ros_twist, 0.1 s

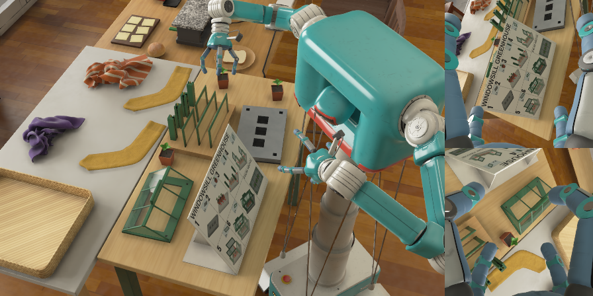R 285 -400 419, 39 59 -71, 88 -47 9, 83, tips 0 -50 124, 46 0 123, 0 46 123, -46 0 123. L 313 145 518, -12 -85 -51, -99 5 13, 126, tips 0 73 123, 73 0 123, 0 -73 123, -73 0 123. Base. Camera 920 879 1564, -30 -61 -73, -88 48 -3

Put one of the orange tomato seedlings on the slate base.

right_twist: {linear: {x: -0.140, y: -0.124, z: -0.147}, angular: {x: -0.51, y: 0.32, z: -0.05}}
right_gripper: {position: 0.076}
right_thumb: {thumb_x: 0.000, thumb_y: -0.033, thumb_z: -0.001}
right_index: {index_x: 0.082, index_y: 0.000, index_z: 0.019}
right_middle: {middle_x: 0.000, middle_y: 0.082, middle_z: 0.019}
right_ring: {ring_x: -0.082, ring_y: 0.000, ring_z: 0.019}
left_twist: {linear: {x: 0.000, y: 0.000, z: 0.000}, angular: {x: 0.00, y: 0.00, z: 0.00}}
left_gripper: {position: 0.126}
left_thumb: {thumb_x: 0.000, thumb_y: 0.000, thumb_z: 0.000}
left_index: {index_x: 0.000, index_y: 0.000, index_z: 0.000}
left_middle: {middle_x: 0.000, middle_y: 0.000, middle_z: 0.000}
left_ring: {ring_x: 0.000, ring_y: 0.000, ring_z: 0.000}
cmd_vel: {linear: {x: 0.000, y: 0.000}, angular: {z: 0.00}}
